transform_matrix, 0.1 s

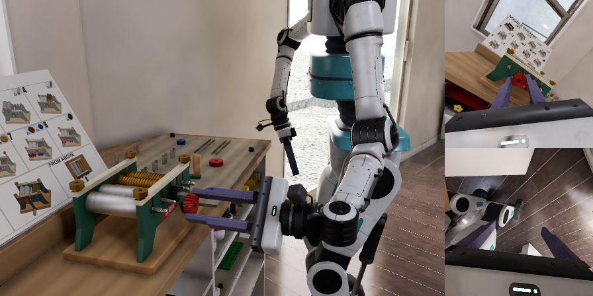R 163 -278 616, -30 14 -94, 4 -99 -16, 128. L 370 568 844, 98 -18 0, -12 -70 70, 38. Base. Camera 215 1255 1175, 14 -94 -30, -99 -14 -2
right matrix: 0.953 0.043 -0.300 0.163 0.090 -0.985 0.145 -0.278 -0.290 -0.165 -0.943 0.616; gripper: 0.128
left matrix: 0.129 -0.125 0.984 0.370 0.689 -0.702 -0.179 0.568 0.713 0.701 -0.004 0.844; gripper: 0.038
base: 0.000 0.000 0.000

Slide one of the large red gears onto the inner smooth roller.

left matrix: 0.128 -0.126 0.984 0.374 0.689 -0.702 -0.179 0.567 0.713 0.701 -0.003 0.845; gripper: 0.000
